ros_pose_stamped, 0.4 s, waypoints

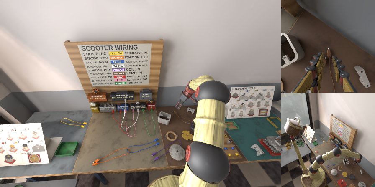R 637 -370 114, 18 9 -98, 42 -91 -1, 23. Base. Camera 60 162 864, 73 -20 -65, -27 -96 0
pose: {position: {x: 0.6369, y: -0.3695, z: 0.1141}, orientation: {x: -0.971, y: -0.214, z: -0.099, w: 0.027}}
gripper: {position: 0.0234}
base: {forward: 0.0000, left: 0.0000, turn_left: 0.000}

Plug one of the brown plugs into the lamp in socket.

pose: {position: {x: 0.6369, y: -0.3752, z: 0.1128}, orientation: {x: -0.970, y: -0.219, z: -0.100, w: 0.023}}
base: {forward: 0.0000, left: -0.0001, turn_left: 0.000}
